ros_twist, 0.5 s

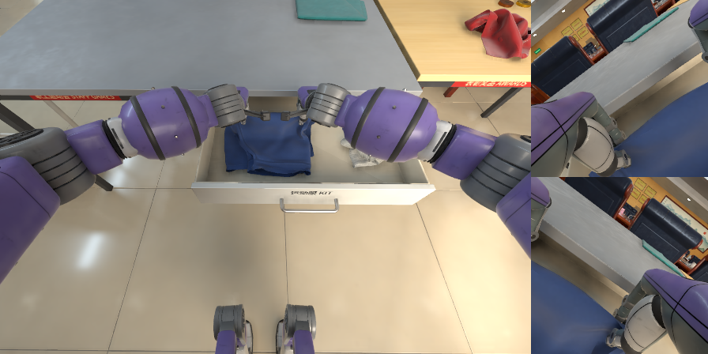R 652 -107 734, 22 0 -98, 98 1 22, 4, tips 16 30 125, 22 49 125, 4 48 126, -12 46 121. L 651 65 733, 22 0 -98, -98 0 -22, 3, tips 15 -33 125, 22 -51 126, 5 -51 126, -13 -49 122. Base. Head 0 60. Camera 180 0 1191, 50 0 -87, 0 -100 0

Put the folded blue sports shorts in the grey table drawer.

right_twist: {linear: {x: 0.040, y: -0.002, z: -0.044}, angular: {x: 0.00, y: -0.08, z: 0.00}}
right_gripper: {position: 0.000}
right_thumb: {thumb_x: 0.000, thumb_y: 0.000, thumb_z: 0.000}
right_index: {index_x: 0.000, index_y: 0.000, index_z: 0.000}
right_middle: {middle_x: 0.000, middle_y: 0.000, middle_z: 0.000}
right_ring: {ring_x: 0.000, ring_y: 0.000, ring_z: 0.000}
left_twist: {linear: {x: 0.039, y: -0.002, z: -0.045}, angular: {x: 0.00, y: -0.08, z: 0.00}}
left_gripper: {position: 0.000}
left_thumb: {thumb_x: 0.000, thumb_y: 0.000, thumb_z: 0.000}
left_index: {index_x: 0.000, index_y: 0.000, index_z: 0.000}
left_middle: {middle_x: 0.000, middle_y: 0.000, middle_z: 0.000}
left_ring: {ring_x: 0.000, ring_y: 0.000, ring_z: 0.000}
cmd_vel: {linear: {x: 0.000, y: 0.000}, angular: {z: 0.000}}
head: {pan: 0.00, tilt: 0.00}
